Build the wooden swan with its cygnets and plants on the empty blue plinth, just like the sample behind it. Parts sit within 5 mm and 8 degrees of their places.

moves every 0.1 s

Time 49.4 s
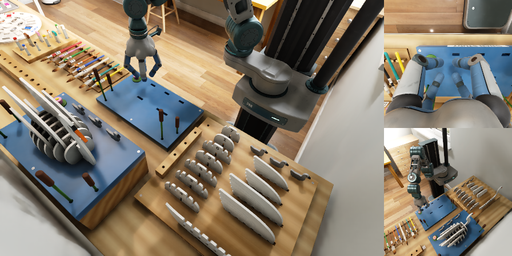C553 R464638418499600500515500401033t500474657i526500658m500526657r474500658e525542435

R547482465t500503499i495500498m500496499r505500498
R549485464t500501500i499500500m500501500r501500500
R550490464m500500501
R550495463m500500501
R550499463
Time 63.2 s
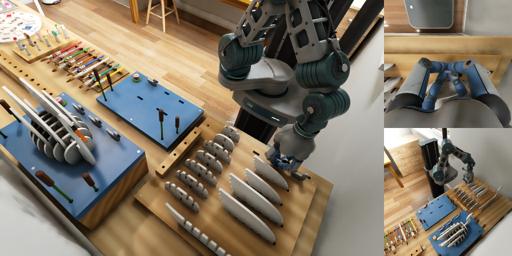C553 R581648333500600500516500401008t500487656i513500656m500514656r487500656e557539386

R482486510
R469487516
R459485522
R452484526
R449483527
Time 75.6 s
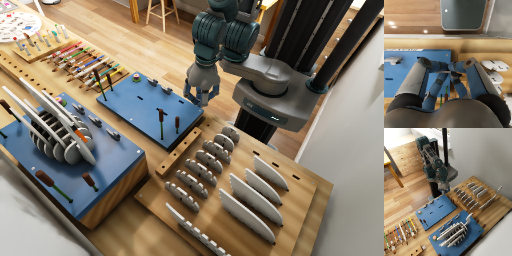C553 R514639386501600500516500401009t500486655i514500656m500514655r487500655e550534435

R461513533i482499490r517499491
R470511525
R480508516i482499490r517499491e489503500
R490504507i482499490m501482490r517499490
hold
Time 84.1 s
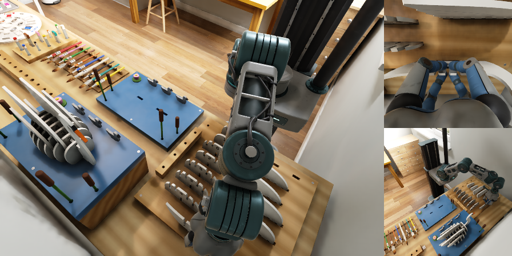C553 R520644273500600500515500401010t500485656i515500656m500514656r486500656e538564342

R500498500t500520488i470500479m500470479r530500479
R500491500t500519488i469500478
R500481501
R500470506m500471479r529500479e500491509
R500462513e500486516
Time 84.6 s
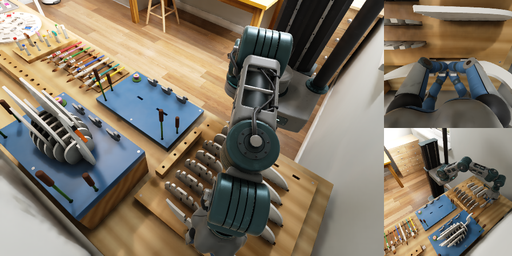C553 R520637274500600500515500401007t500487655i513500655m500513655r487500655e538561344

R499459527
R500460539
R500464548
R499470553
R498476555
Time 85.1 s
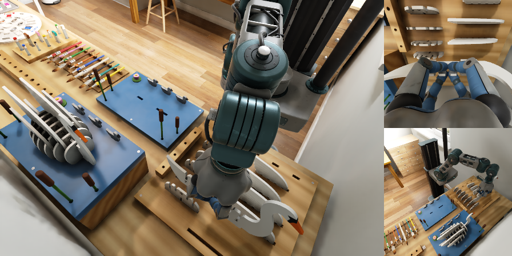C553 R520617295499600499515499401007t500487655i513500655m500513655r487500655e538547365

R497480557
R495484558
R493488559
R491492560
R488496560
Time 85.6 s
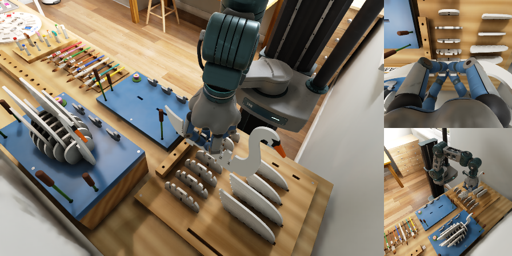C553 R516609326499600499515499401007t500487655i513500655m500513655r487500655e540537395

R484501558
R481505556
R477509555
R473512553
R470516549
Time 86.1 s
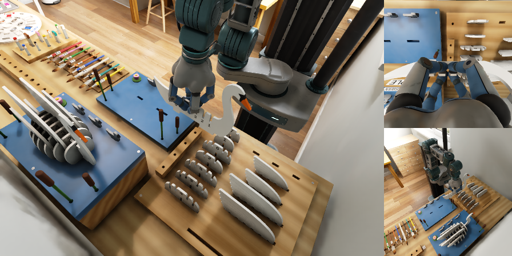C553 R505613356500600499515500401007t500487655i513500655m500513655r487500655e542535417

R467519546
R465520544
R464522542e488504510
R462524539
R461525537
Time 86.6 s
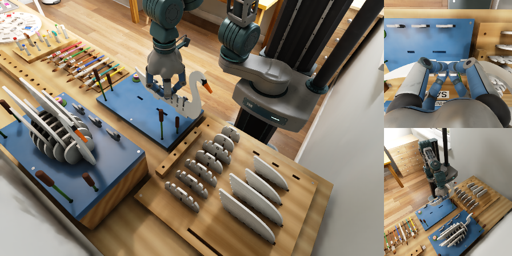C553 R485624380500600500516500401007t500487655i513500655m500513655r487500655e537536423

R462524533
R465523529
R473518522
R482514513
R492507505t500518489i470499478m500470478r529499479
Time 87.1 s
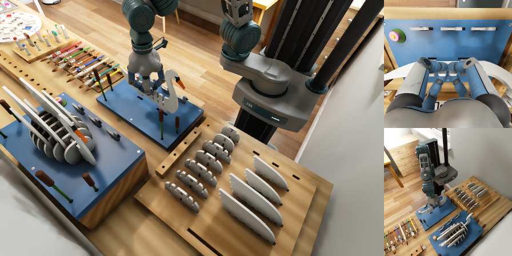C553 R469636393500600500515500401007t500487655i513500655m500513655r487500655e527540423

Ri470499478r529499479
R500499500i470499478r529499479
Ri470499478r529499479
R500500499i470499478r529499480
R500505499499500499500i470499478r529499480
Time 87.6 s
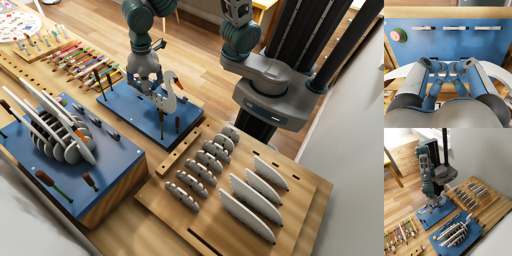C553 R468636393500600500515500401007t500487655i513500655m500513655r487500655e527540423

R500510499498500498500i470499478r529499480
R499512500498500498500i470499478r529499480
R500511500i470499479r529499480
R500509500i470499479r529499480
R500507500i470498479r529498480
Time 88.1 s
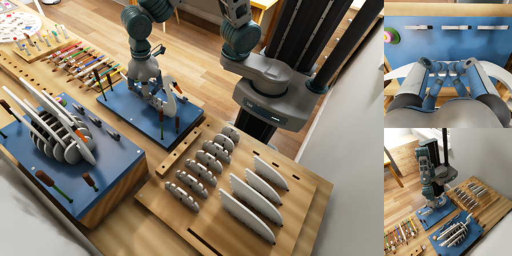C553 R468642393502600498515498401007t500487655i513500655m500513655r487500655e523542423

Ri470498479r529498480
Ri470498479r529498480
Ri470498479r529498480
Ri470498479r529498480
R500500500t500514493i476499485m500477485r523499486
Rt500505498i492499496m500492496r508499496
Rt500499500i501500500m500501500r499500500
Rt500497500i503500500m500503500r497500500
Rt500495500i505500500m500505500r495500500
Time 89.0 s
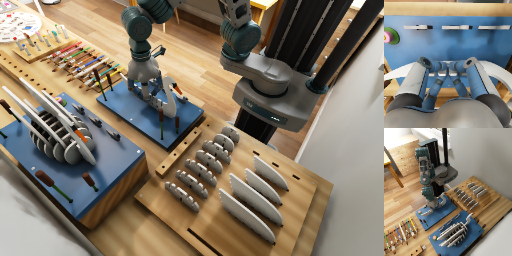C553 R468643393502600498515498401012t500484655i516500656m500515656r485500656e523542423

Rt500491500i509500500m500509500r491500500
Rt500490501i510500501m500510501r490500501
Rt500494501i506500501m500507501r493500501
R500499500t500498501m500503501r497500501
R500491500t500500501
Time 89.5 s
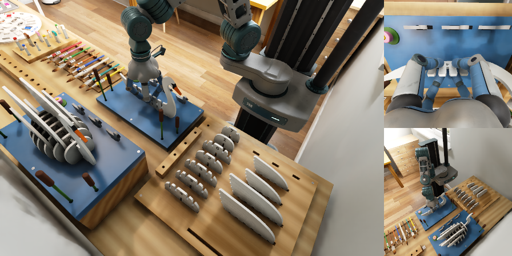C553 R468643393502600498515498401032t500474656i525500657m500525657r475500657e523542423

R500482500
R503479503
R507480507
R518478515t500503499i495500498m500495498r505500498
R530476521t500499500i501500500m500501500r499500500
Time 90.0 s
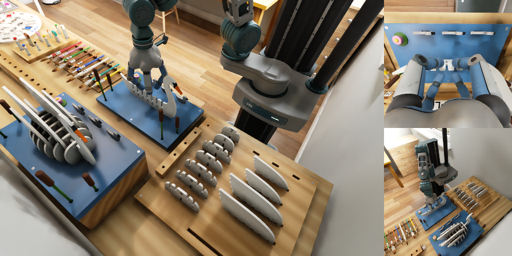C553 R472632397502600498515498401031t500475657i525500657m500525657r476500657e531538427

R542478519501500501500t500503499i495500498m500495498r505500498
R550483510502500502500t500506497i490500496m500490496r510500496
R554492493504500504500t500510496i485500494m500485494r515500494
R554499479507500507500i489500495m500489495r511500495
R551505467509500510500t500494503i509500504m500509504r491500504
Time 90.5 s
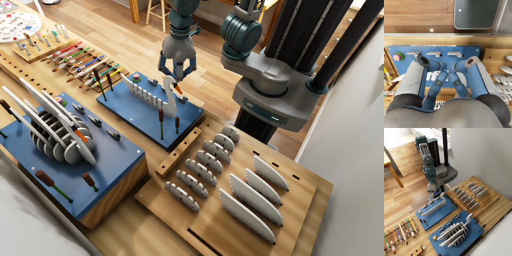C553 R497625398494600503515504401009t500484653i512500652m500512652r488500652e554535439

R548507460510500512500
R544508456511500513500
R541509454511500513500e475495450
R540510452511500513500e488495428
R540510453511500513500e503501417
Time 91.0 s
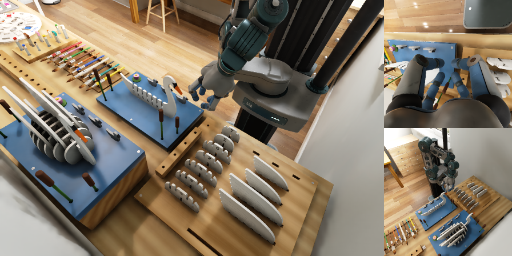C553 R521629376470593522511526404030t500475657i524500657m500524657r476500657e546534422

R538509449510499513500
R537508449509499512500
R535507454507500510500
R531507458506500507500
R523507467503500504500
